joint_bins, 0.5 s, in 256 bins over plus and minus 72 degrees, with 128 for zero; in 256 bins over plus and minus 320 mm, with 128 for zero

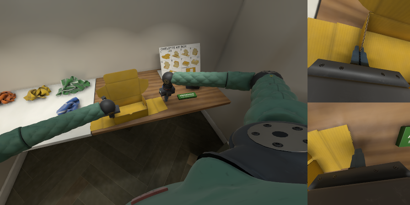R joints 53 67 -73 106 71 -77 48, 678 -450 32, 0 0 -100, -15 -99 0, 0. L joints 65 28 -93 106 35 -75 79, 744 -37 33, 50 -7 -87, -14 -99 0, 3. Torso joints 859. Camera 134 -43 718, 60 -33 -73, -48 -88 0

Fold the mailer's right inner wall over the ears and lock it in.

126 127 128 127 126 129 128 1 128 128 128 128 128 128 128 1 128
